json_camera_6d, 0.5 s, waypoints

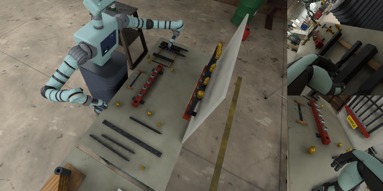R -280 80 979, -4 55 84, 99 -8 9, 39, tips 12 14 105, 20 65 106, 6 65 105. L 268 -492 1501, -4 54 84, 48 -73 49, 23, tips 13 -23 104, 20 -58 105, 6 -59 105. Base. Camera 1015, 4 -54 -84
{"right": {"position": [-0.280, 0.080, 0.979], "rotation": [-0.114, -0.833, 0.541, 0.993, -0.076, 0.092], "gripper": 0.039, "thumb": [0.012, 0.014, 0.105], "index": [0.020, 0.065, 0.106], "middle": [0.006, 0.065, 0.105]}, "left": {"position": [0.268, -0.492, 1.501], "rotation": [-0.876, -0.421, 0.234, 0.480, -0.725, 0.493], "gripper": 0.023, "thumb": [0.013, -0.023, 0.104], "index": [0.020, -0.058, 0.105], "middle": [0.006, -0.059, 0.105]}, "base": [0.000, 0.000, 0.000]}

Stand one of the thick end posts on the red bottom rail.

{"right": {"position": [-0.280, 0.080, 0.979], "rotation": [-0.114, -0.833, 0.541, 0.993, -0.076, 0.092], "gripper": 0.039, "thumb": [0.013, 0.013, 0.105], "index": [0.020, 0.065, 0.106], "middle": [0.006, 0.065, 0.105]}, "left": {"position": [0.268, -0.488, 1.508], "rotation": [-0.876, -0.421, 0.234, 0.481, -0.726, 0.492], "gripper": 0.025, "thumb": [0.012, -0.020, 0.104], "index": [0.020, -0.059, 0.105], "middle": [0.006, -0.058, 0.105]}, "base": [0.000, 0.000, 0.000]}
